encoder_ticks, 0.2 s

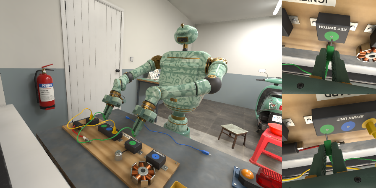R joints 65 28 -65 75 60 -72 58, 669 -178 104, 57 9 -82, -14 99 1, 12. L joints 80 12 -91 64 66 -66 74, 670 54 101, 56 -8 -83, 15 99 1, 12. Torso joints 332. Base. Camera 1088 405 423, -76 -60 -24, -63 77 7
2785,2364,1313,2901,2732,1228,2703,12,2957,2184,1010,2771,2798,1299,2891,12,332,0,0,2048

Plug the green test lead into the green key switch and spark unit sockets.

2782,2365,1313,2902,2724,1235,2704,0,2956,2187,1009,2778,2789,1300,2899,0,332,0,0,2048
